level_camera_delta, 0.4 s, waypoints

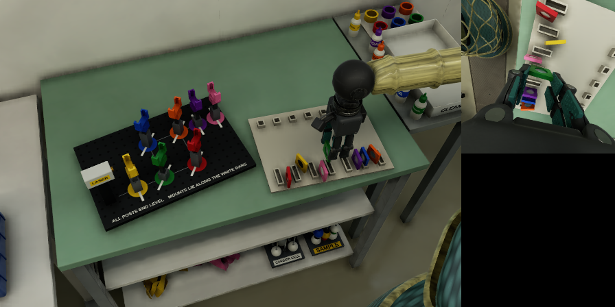R 252 940 696, 1 100 1, -20 0 98, 40. Camera 1849, -1 81 58, 100 1 0

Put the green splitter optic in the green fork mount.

R376417489500518499496
